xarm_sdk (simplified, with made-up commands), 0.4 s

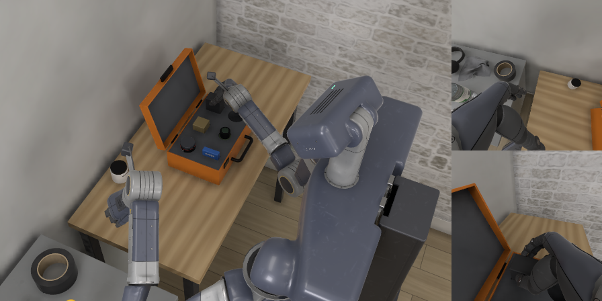R 567 -515 941, 58 -1 -81, 0 -100 1, 33, tips 15 21 124, 24 69 126, 6 69 125, -10 43 56, -22 41 51. L 498 81 1139, -3 -59 -81, -76 -52 40, 96, tips 15 12 123, 21 -106 124, 4 -106 125, -13 -107 122, -28 -104 102. Base. Camera -43 728 2324, 27 -58 -77, -90 -43 1
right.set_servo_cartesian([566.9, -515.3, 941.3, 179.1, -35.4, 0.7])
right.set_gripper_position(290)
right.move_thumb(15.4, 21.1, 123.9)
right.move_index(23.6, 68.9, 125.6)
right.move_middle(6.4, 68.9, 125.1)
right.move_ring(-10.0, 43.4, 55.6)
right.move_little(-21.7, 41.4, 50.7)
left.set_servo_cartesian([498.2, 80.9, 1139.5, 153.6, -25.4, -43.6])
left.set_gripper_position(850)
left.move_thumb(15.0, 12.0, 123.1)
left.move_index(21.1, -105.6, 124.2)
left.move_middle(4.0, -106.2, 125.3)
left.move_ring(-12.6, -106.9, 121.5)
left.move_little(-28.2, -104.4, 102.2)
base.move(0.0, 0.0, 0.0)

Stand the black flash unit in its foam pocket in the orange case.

right.set_servo_cartesian([566.9, -515.7, 932.1, 179.1, -35.4, 0.7])
right.set_gripper_position(158)
right.move_thumb(17.3, 40.4, 119.1)
right.move_index(22.5, 58.6, 123.2)
right.move_middle(5.5, 59.6, 122.0)
right.move_ring(-10.2, 43.7, 55.4)
right.move_little(-21.3, 41.4, 50.7)
left.set_servo_cartesian([498.2, 81.1, 1139.5, 153.6, -25.4, -43.6])
